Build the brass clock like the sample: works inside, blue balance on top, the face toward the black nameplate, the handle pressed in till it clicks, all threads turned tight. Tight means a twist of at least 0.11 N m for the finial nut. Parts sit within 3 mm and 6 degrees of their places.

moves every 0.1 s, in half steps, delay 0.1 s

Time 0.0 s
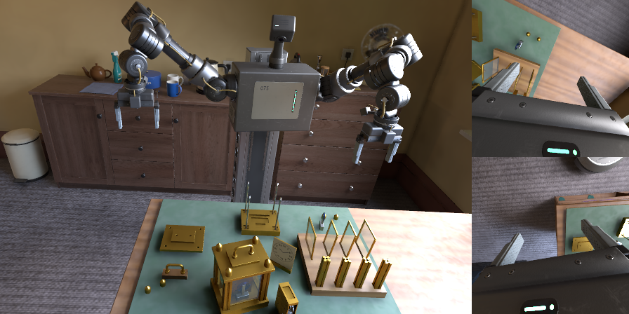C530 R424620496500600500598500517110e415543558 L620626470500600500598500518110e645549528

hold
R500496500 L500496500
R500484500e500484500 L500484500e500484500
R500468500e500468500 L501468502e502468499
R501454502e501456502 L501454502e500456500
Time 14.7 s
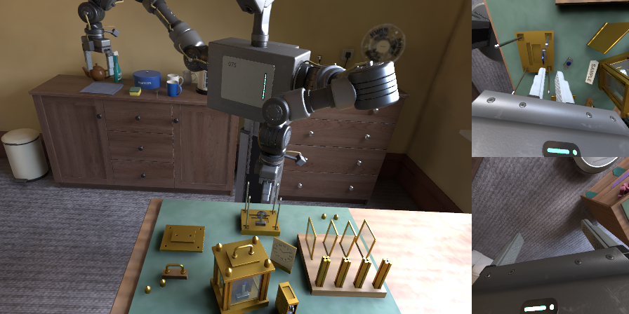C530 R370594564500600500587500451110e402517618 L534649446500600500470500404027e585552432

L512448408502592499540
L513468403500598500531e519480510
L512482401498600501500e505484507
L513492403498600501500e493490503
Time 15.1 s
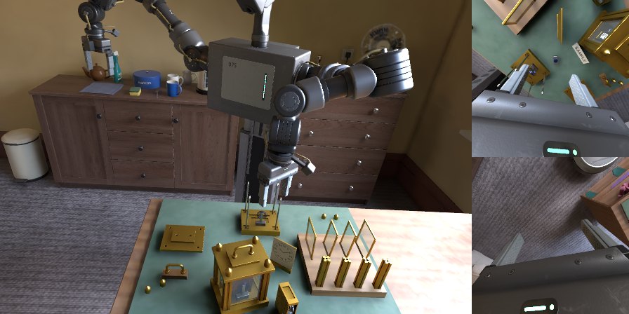C530 R370594564500600500587500451110e402517618 L537638424500600501411501454080e592544435

L514500405498598501500
L511506404498598501500
L512512406497596499500e471518490
L512520406497594499500e469532486
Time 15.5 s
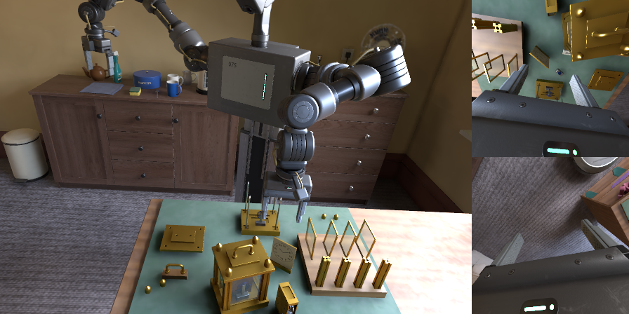C530 R370594564500600500587500451110e402517618 L539638405500600501401500517080e589544435

L512528408498594501500e462538484
L512544408500594500500e455554483
L513560410498594501500e447578477
L509578426498578501500e450592480
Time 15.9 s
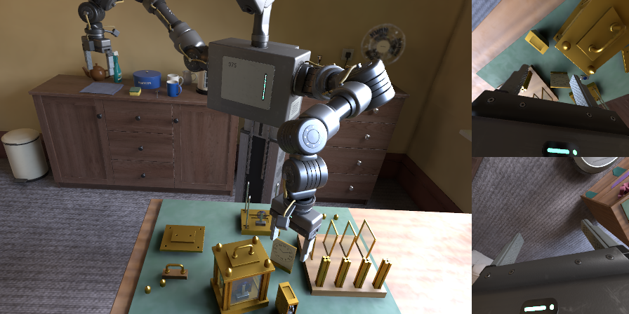C530 R370594564500600500587500451110e402517618 L542645385500600501436499577080e581553431

L506590449497558499500e455592487
L505580473497538499500e464574496
L501560491499520498500e479552495
L500534500498510501500e493530498
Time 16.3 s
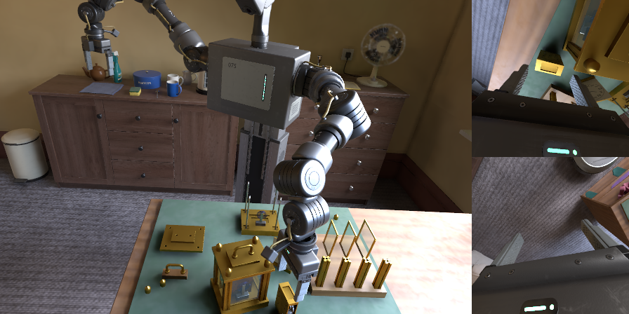C530 R370594564500600500587500451110e402517618 L543662375500600500470500595080e571571428

Re498500501 L501514502e502512499
hold
hold
hold
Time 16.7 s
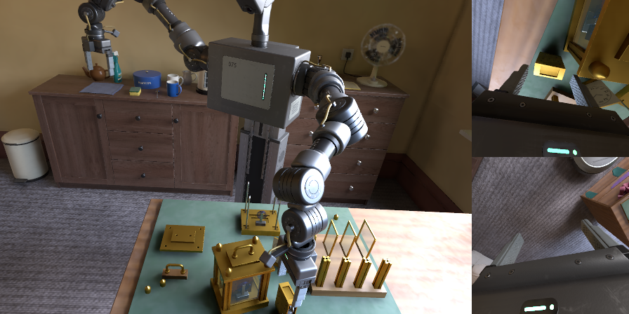C530 R370594564500600500587500451110e402517618 L543665375500600500473500596080e570575428

hold
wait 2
L501502502
hold
L500500500
